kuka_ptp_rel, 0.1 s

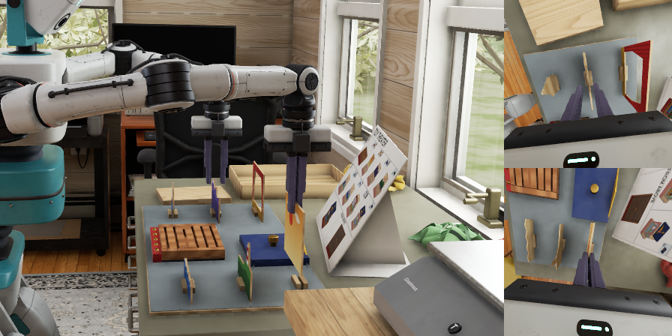R joints 104 24 -106 56 -74 88 -58, 604 -220 170, 0 -1 -100, 100 -4 0, 3. L joints 101 45 -107 88 -82 82 -51, 517 269 111, 0 0 -100, 100 -4 0, 26. Torso joints 308. Base. Camera 214 -1630 585, 20 95 -22, 98 -20 3

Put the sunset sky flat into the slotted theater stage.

R: PTP_REL {A1 1.19, A2 -0.30, A3 -0.20, A4 3.18, A5 1.15, A6 -0.50, A7 3.24}
R: GRIP(0.5)
